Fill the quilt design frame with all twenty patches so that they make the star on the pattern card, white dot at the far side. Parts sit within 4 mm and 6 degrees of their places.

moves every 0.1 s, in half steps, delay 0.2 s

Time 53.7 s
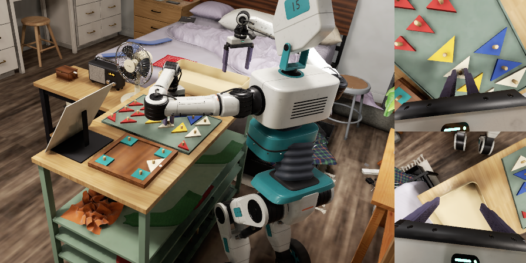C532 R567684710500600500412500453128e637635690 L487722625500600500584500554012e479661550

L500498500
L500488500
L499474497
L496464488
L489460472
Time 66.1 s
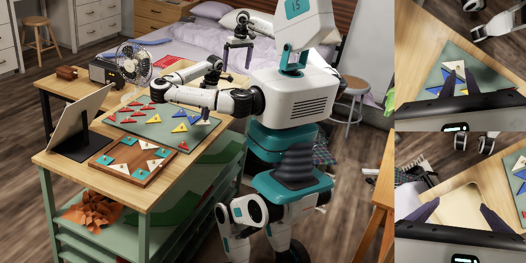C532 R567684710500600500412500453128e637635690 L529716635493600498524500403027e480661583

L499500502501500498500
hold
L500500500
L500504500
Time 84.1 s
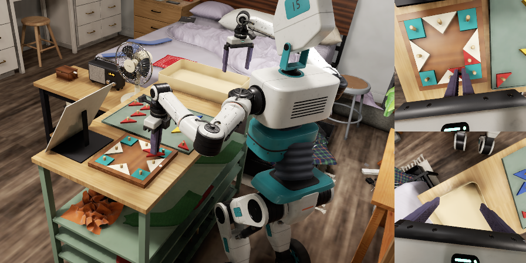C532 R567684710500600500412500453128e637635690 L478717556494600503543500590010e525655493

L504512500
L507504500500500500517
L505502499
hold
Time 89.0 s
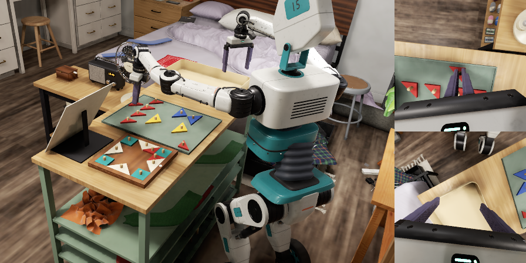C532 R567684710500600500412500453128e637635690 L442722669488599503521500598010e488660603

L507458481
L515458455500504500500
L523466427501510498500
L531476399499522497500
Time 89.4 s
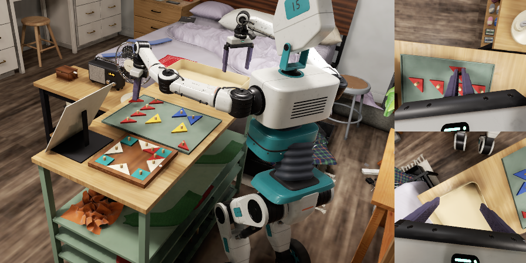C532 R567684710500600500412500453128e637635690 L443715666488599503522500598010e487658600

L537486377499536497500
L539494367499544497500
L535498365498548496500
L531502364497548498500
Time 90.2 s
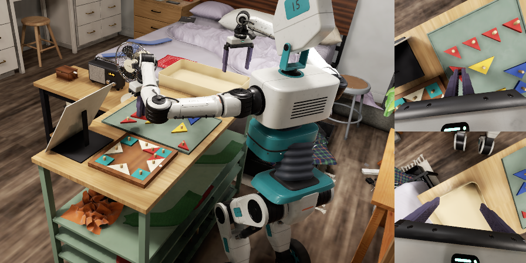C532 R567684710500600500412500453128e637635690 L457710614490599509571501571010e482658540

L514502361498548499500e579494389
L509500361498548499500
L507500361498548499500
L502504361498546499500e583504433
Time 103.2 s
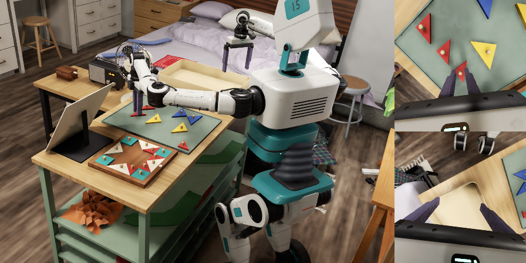C532 R567684710500600500412500453128e637635690 L449722644500600500555500416027e479662575

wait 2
L500498500
L500488500
L501474498
L503464488
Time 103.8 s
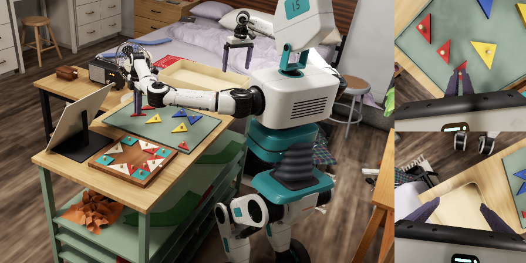C532 R567684710500600500412500453128e637635690 L449722644500600500555500416010e479662575

L504458470500498500500
L511462443501486498500
L518470415499470497500
L525482393499446497500
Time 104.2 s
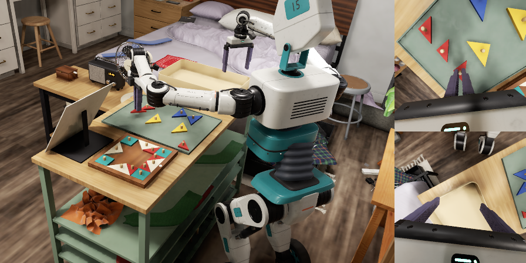C532 R567684710500600500412500453128e637635690 L449715641499600500555500417010e478659572

L531490379498422499500
L534496374499412497500
L531500371499410497500
L522506371499410497500
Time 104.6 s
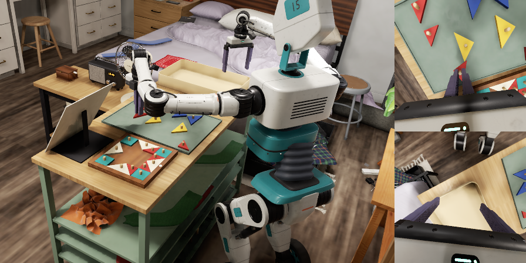C532 R567684710500600500412500453128e637636690 L454710619499600500583501444010e479658549

L512512372499410497500
L500514383499410497500e556492408
L492512402498414499500e548498433
L489512433498434499500e531502460
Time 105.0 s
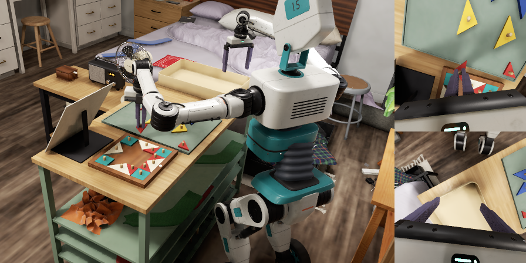C532 R567684710500600500412500453128e637636690 L459711591500600501600500509010e490656523

L491510462498460499500e517500480
L494506482500482500500e507500492
L497502493499494502500e506496494
Le500498500
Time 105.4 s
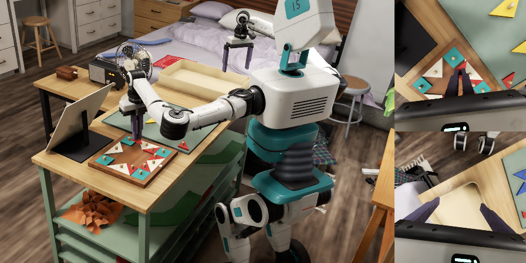C532 R567684710500600500412500453128e637635690 L458714575500600500583499555010e498656512

hold
L500502500
L500516500500502500500
L502530501
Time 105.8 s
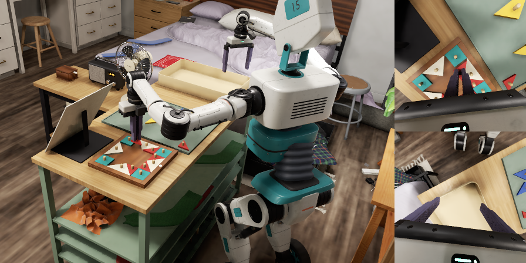C532 R567684710500600500412500453128e637636690 L457714574500600500582500558010e498656512

L501530503500502500500
L499522502
L500512504
L502506508500500500517
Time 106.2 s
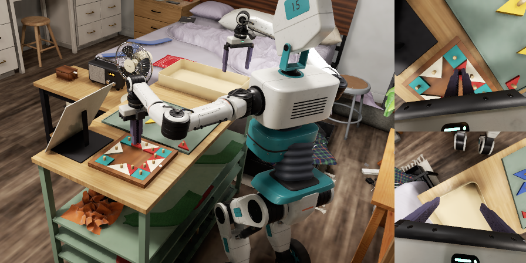C532 R567684710500600500412500453128e637636690 L458719575500600500582500557010e498655512

L502502508
hold
hold
hold
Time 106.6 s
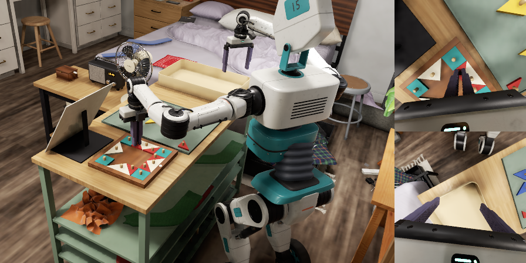C532 R567684710500600500412500453128e637636690 L458721576500600499582500557010e498655512

hold
L500498500
L500484500
L499470502
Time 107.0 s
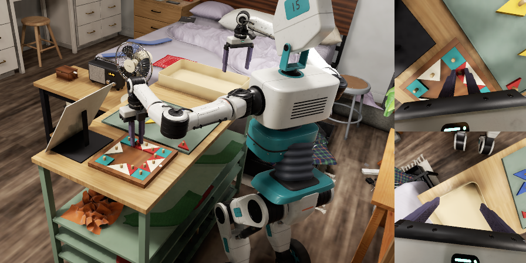C532 R567684710500600500412500453128e637636690 L458721576500600500582500557027e498655513

L502464513
L504464528
L507474558500502500500
L508486587500504500500
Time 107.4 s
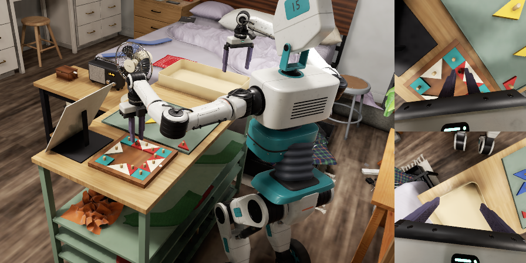C532 R567684710500600500412500453128e637636690 L458715577500600500582500557027e497655513

L508496610500508500500
L507500624500512500500
L506500630500512500500
L505500631500512500500e460508616
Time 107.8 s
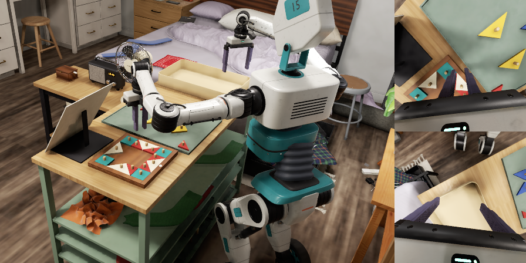C532 R567684710500600500412500453128e637636690 L459712595500600500584500554027e488657526

L503500630502512501500e470502620
L500502631502514501500e483500621
L496508631502514501500
L492514629502512501500
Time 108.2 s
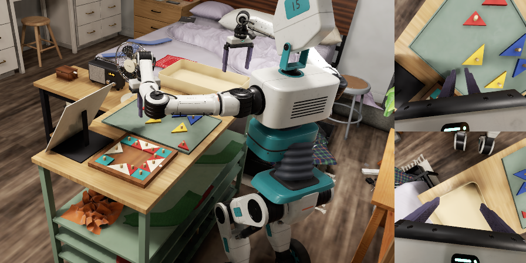C532 R567684710500600500412500453128e637635690 L460712623501600499589500546027e479659553

L491516616502512501500
L490516597503512502500
L492514568502510504500
L493512543502506504500
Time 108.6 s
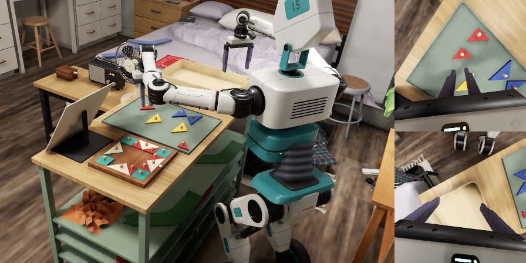C532 R567684710500600500412500453128e637635690 L459714651502600499593499537027e480659581

L493506519
hold
hold
hold
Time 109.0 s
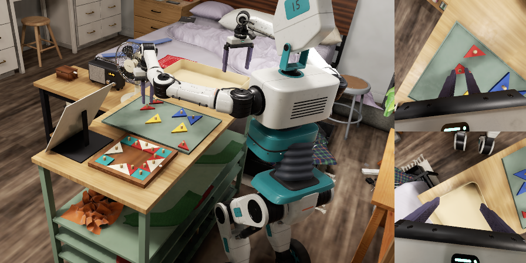C532 R567684710500600500412500453128e637635690 L458717661500600500595500532027e483659591

L500520500
L500536500
L499530497
L498514499500500500473
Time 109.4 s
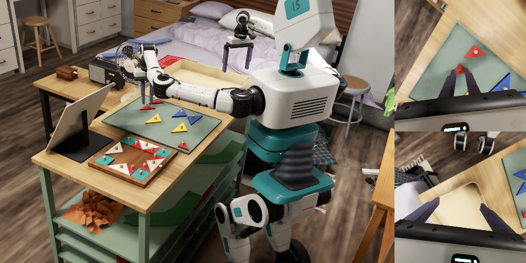C532 R567684710500600500412500453128e637635690 L458718661500600500595500532027e483660591

L500504500
L500502500
hold
hold
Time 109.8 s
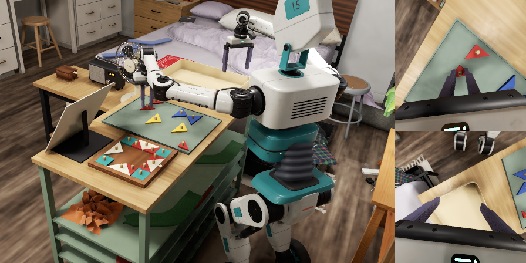C532 R567684710500600500412500453128e637635690 L458722661500600500595500532027e483662590

hold
L500498500
L500488500
L501474498
L504462486
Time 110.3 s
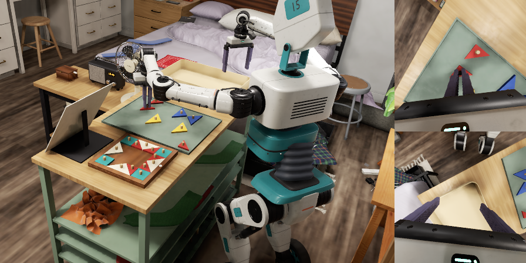C532 R567684710500600500412500453128e637635690 L458722661500600500595500532010e483662590

L505458468
L508464440
L512470411
L514480384
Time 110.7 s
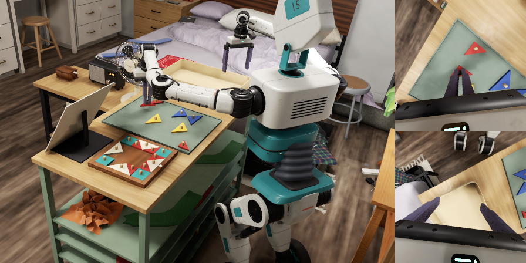C532 R567684710500600500412500453128e637635690 L458715658499600500595501532010e481659587

L512490367
L507496361
L502500361
L495500361498498496500
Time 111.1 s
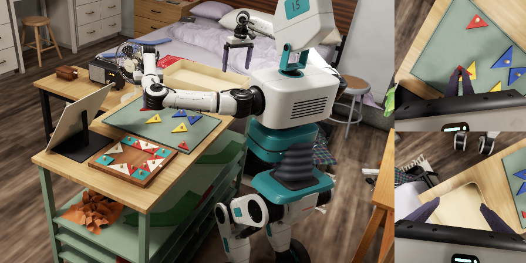C532 R567684710500600500412500453128e637635690 L461710634498600501595501532010e478659562

L489500360
L483500361
L478502363
L470502365e558494409
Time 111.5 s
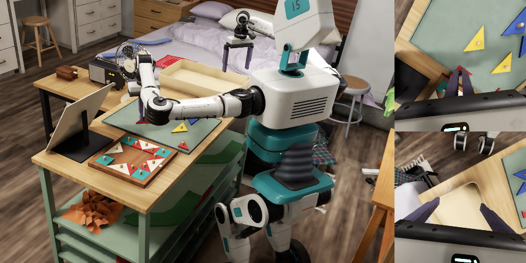C532 R567684710500600500412500453128e637635690 L460710604500600501594500533010e484657534

L464502366498498499500e558498423
L460506368e555498435
L456510373e545496452
L456512387e534498467
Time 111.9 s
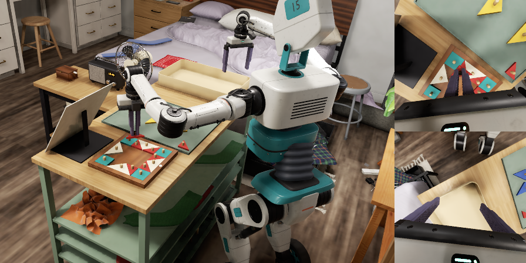C532 R567684710500600500412500453128e637636690 L454710574500600501594499534010e497656513

L459512405499498502500e526502476
L469512435
L482510461
L491506483
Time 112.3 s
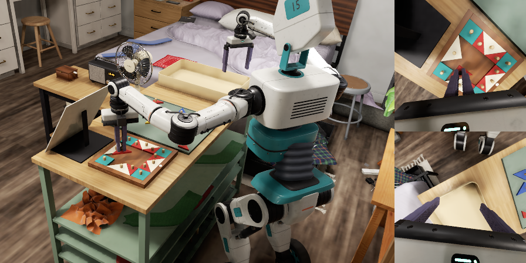C532 R567684710500600500412500453128e637635690 L445713549501600501594499534010e505655505

hold
L500500500
hold
L500502500
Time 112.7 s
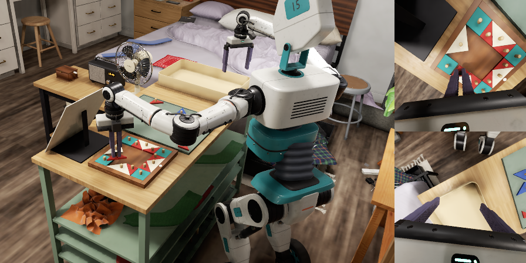C532 R567684710500600500412500453128e637635690 L443714544500600500594500535010e506655504

L500516500
L500530500
L500530500
L500522500
L498512496
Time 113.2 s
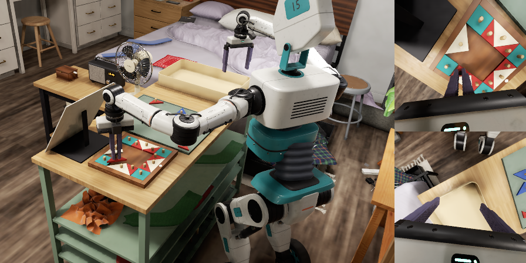C532 R567684710500600500412500453128e637635690 L443718544500600500594500535010e506655504

L494504494500500500517
L494502494
hold
hold
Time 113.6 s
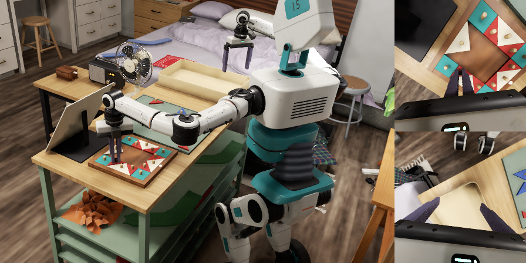C532 R567684710500600500412500453128e637635690 L442721543500600500594500535010e506655504

L500496500
L502484501
L503470502
L508462510
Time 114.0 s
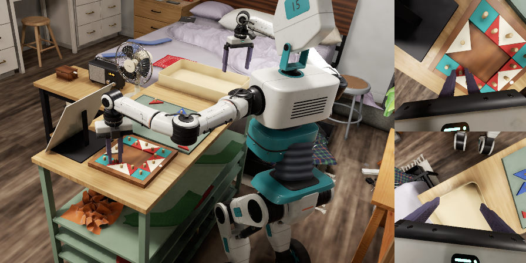C532 R567684710500600500412500453128e637635690 L442721543500600500594500535027e506655504

L516464524
L529476548500496500500e495504504
L543486573500494500500e490506508
L550494596500488500500e476506520
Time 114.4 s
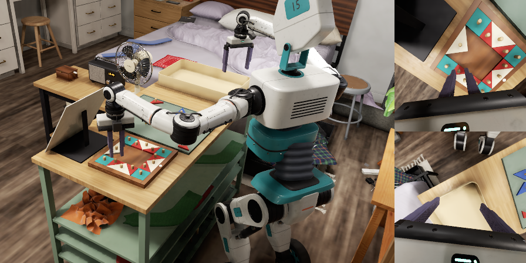C532 R567684710500600500412500453128e637635690 L444713545500600500594500535027e506654504

L552498611501482498500
L545500618501480498500
L539502622501480498500
L532502625501480498500
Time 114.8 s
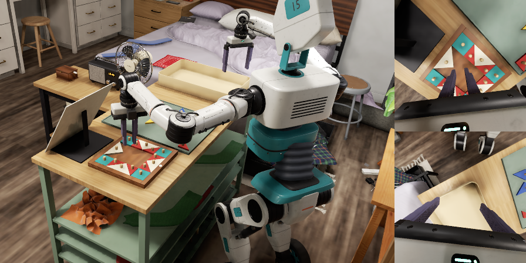C532 R567684710500600500412500453128e637635690 L454711565499600500590500543027e502655508

L525500625500480500500
L519500626500478500500
L514500628503478499500
L509500627503480499500
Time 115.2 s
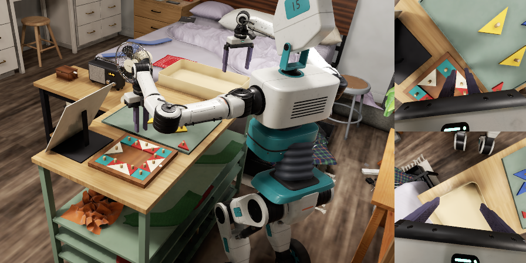C532 R567684710500600500412500453128e637635690 L461712592500600499583500556027e489656524

L507500628502480501500
L504500629501480503500
L504500629502480501500e487498623
L502500628502480501500
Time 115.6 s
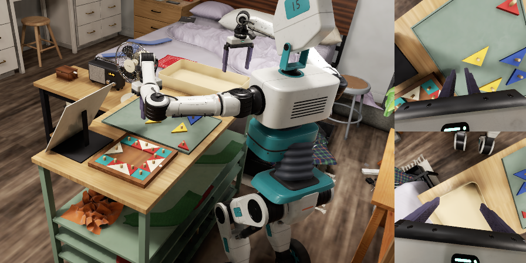C532 R567684710500600500412500453128e637635690 L463712620501600500573500569027e479659549

L502500628502480501500
L505506627502480501500
L506512625501480503500
L508516615502480504500
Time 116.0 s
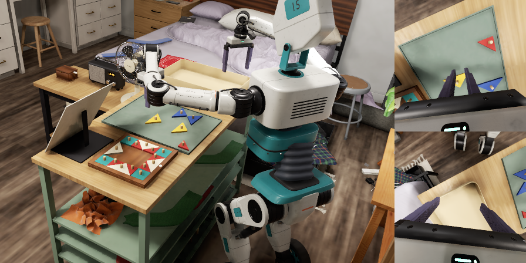C532 R567684710500600500412500453128e637635690 L464712649501600499561500579027e479659577

L509516597503482502500
L505514566503486502500
L502512539501490503500
L497506517
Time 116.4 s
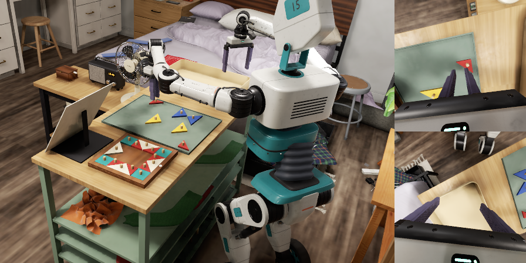C532 R567684710500600500412500453128e637635690 L467715673501600499549500587027e488658603

L497502505
L497500501
hold
L500502500
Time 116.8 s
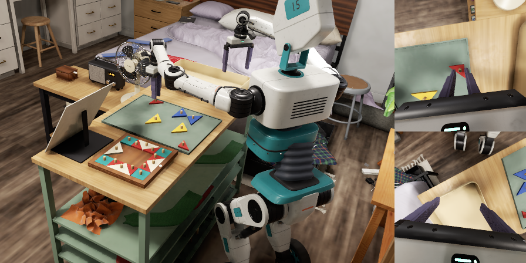C532 R567684710500600500412500453128e637635690 L467717679500600499545501590027e492658609

L500518500
L498532499
L498528499
L500514500502500501473
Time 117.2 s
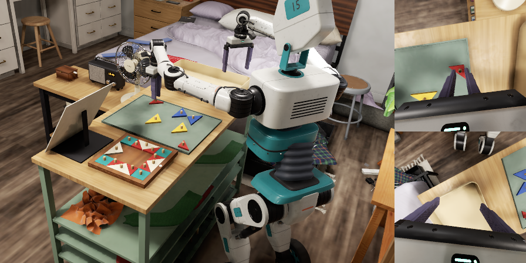C532 R567684710500600500412500453128e637635690 L467718679500600500545500589027e492659608

L500504500
hold
hold
hold
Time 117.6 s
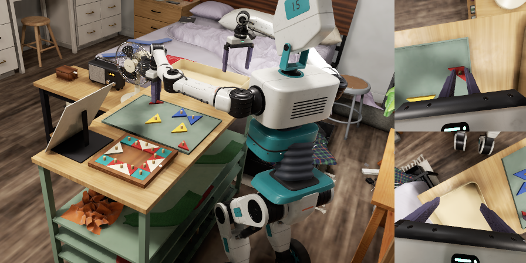C532 R567684710500600500412500453128e637635690 L467722679500600500545500589027e491661608

hold
L500498500
L500488500
L501474498
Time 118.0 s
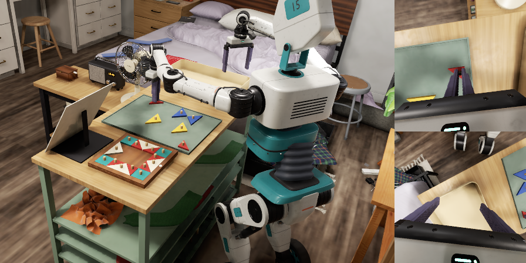C532 R567684710500600500412500453128e637635690 L467722679500600500545500589010e491661607

L498464487
L494458471500502500500
L492462444499508497500
L490470419499516497500
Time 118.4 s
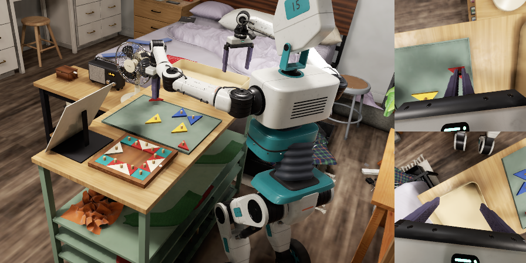C532 R567684710500600500412500453128e637635690 L466716677499600500545500589010e490659606

L490482393498532499500
L492492378498546499500
L493496372498552499500
L496500371499554497500
